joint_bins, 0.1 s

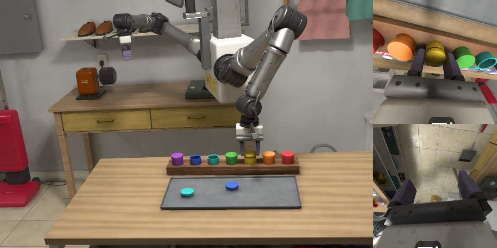R joints 125 51 -101 109 -64 98 -123, 453 -251 330, 0 0 -100, 0 -100 0, 94. L joints 31 139 -88 134 100 -33 64, 82 565 80, 0 0 -100, 96 -29 0, 43. Torso joints 340. Base. Camera 546 2113 763, -14 -93 -33, -98 18 -8

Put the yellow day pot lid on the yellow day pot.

128 128 128 128 128 128 128 255 128 128 128 128 127 128 127 159 128 128 128 128
